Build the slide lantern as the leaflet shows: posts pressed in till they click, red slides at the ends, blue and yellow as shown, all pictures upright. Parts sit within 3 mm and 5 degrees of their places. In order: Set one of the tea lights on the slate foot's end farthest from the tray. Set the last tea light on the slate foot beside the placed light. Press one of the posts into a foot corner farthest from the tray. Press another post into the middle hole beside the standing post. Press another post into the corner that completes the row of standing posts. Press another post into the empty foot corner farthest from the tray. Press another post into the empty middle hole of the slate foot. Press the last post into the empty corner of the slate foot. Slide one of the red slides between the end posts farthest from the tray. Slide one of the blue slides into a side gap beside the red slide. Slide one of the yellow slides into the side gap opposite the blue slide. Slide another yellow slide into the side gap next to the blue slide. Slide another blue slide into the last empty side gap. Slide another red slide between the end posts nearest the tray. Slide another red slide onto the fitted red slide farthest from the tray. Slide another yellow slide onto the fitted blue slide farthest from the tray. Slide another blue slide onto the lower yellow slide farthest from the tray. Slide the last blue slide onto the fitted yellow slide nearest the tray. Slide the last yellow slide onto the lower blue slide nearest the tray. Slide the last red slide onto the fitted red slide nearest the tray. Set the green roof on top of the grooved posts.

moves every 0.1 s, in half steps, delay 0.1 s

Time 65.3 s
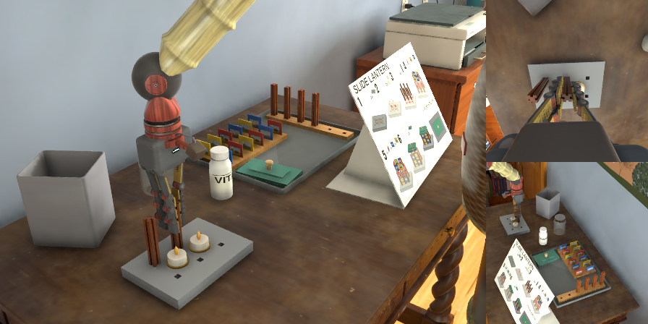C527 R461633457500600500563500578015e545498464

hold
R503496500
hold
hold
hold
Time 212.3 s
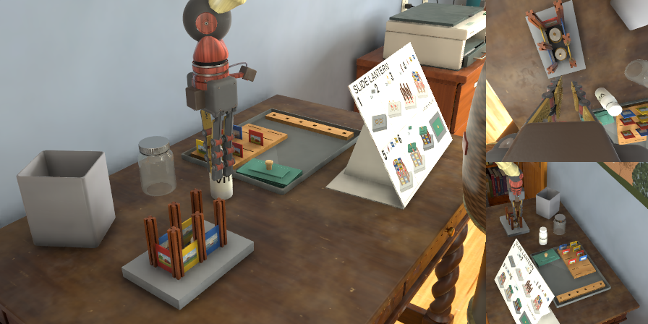C527 R483613474500600500442500581020e558469473

R527496606502538499500
R525496607502538499500
R525496607503538500500
R527498609501538502500
R525496607500538500500
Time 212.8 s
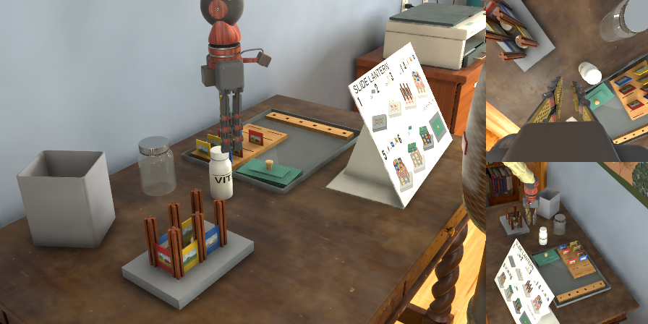C527 R489613503500600500473500596020e560467489

R524496608502538499500
R524496608502538499500
R525498607502538499500
R525496607501538502500
R524496606501538502500
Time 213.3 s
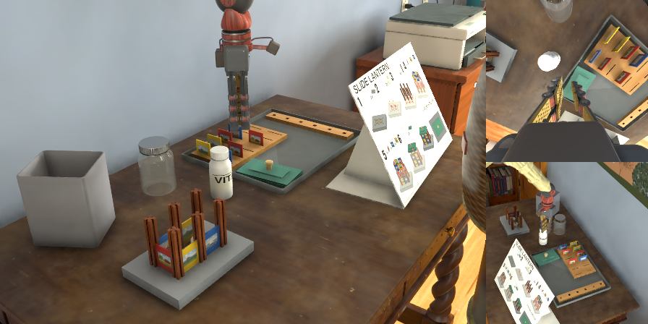C527 R495613532500600499509500600020e564468505

R525496607501538502500
R525498607502538499500
R523498604502538499500
R522502600502538499500
R520516588503538500500
